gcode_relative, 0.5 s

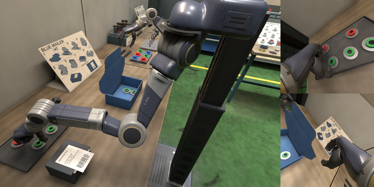R 430 -249 1120, 16 9 -98, 85 49 19, 42, tips 15 18 124, 21 75 125, 4 76 126, -12 76 122, -28 78 109. L 572 417 896, 0 0 -100, -99 -13 0, 26, tips 16 -18 106, 16 -76 107, 6 -44 74, -10 -40 66, -21 -39 60. Base. Camera 69 676 1481, 20 -77 -61, -95 -30 8

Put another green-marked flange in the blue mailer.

T2 G91 G1 X-1.2 Y-1.5 Z-33.8 A0.0 B0.0 C0.0 S26.2
